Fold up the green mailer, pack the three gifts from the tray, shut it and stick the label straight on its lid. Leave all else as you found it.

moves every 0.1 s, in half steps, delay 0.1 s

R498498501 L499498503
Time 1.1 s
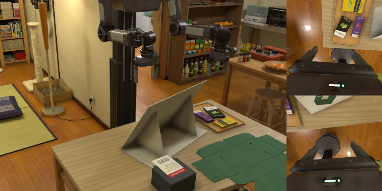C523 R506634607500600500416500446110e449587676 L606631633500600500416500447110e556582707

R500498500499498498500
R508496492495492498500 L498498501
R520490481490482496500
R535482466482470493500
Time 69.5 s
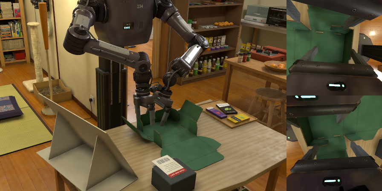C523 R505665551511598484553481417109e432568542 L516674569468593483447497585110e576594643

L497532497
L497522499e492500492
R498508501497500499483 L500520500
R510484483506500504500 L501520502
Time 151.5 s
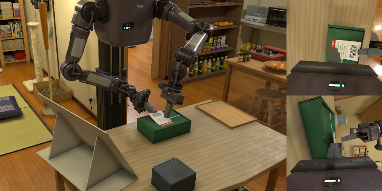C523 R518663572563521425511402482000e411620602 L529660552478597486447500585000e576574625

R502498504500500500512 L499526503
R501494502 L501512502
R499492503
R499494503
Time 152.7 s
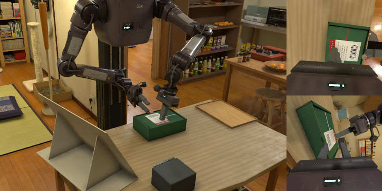C523 R509660579556527422499406467040e403618614 L524664557478597486447500585000e577576627

R478492499526518485500e486492538 L494518507
R477492497526518485500 L498512501
R477492497526520485500 L495508504
R478494494526520485500 L488494518
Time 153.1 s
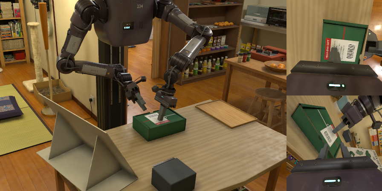C523 R504658579549538421483416449040e400617621 L523666560478597486447501585000e577578629

R479494496527518487500 L479480533
R478492499525518487500 L476484536
R477490501524520485500 L479504537
R478492499526520485500 L486518523
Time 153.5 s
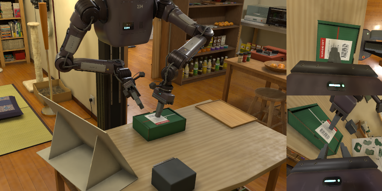C523 R500657578542548423466430437040e398615624 L519664565478597486447500585000e579578631

R479492496526518485500 L495520509
R479494496526518485500 L498514501e497500497
R480494498527518487500 L504506505
R481496497525518487500 L527480519
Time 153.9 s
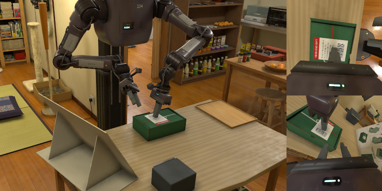C523 R495655577538559428449449431040e395613626 L518667568478597486447500585000e579580632

R484498498524520485540 L555450538502500499540
R489498505526520485500 L567432546
R492502508527518487500 L571436550
R494506507527518487500 L573442550
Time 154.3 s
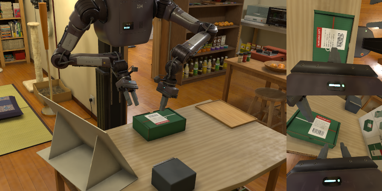C523 R491655577535569436434470432040e393612627 L528658574478597486447500585000e587574640

R498506505526518485500 L573448550e543458571
R500510506524518485500 L569452545
R504514509524518485500 L563458541
R506516510526518485500 L545470531
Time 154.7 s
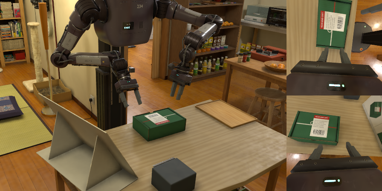C523 R491657578534577446422491438080e393612628 L544646585478597486447500585040e597566656

R506514510525518487500e498500496 L527480519
R503508507516510491500e498500496 L510490509
R499502503e497498499
R496500502500500500500e499500498 L498500501
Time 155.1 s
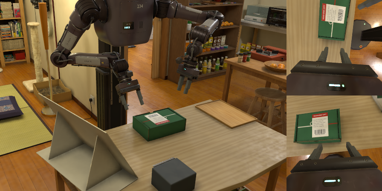C523 R493660580536582455415508448080e393611629 L552641590478597486447500585040e599563663

hold
hold
hold
L463514474500502500460
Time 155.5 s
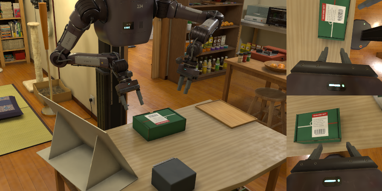C523 R493660580536582455415508448080e392611628 L552641590478597487447500585040e599563663

L428530448
L413536437500502500500
L415534438
L417536442497502499500
